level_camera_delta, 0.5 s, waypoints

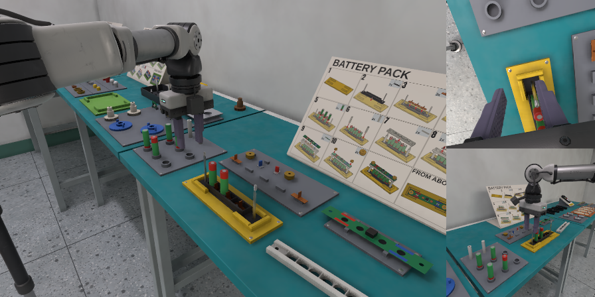R -81 298 641, 1 100 0, 80 -1 60, 38. Base. Camera 409, -1 45 89, 100 1 0

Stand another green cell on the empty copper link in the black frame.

R385496618500500501500
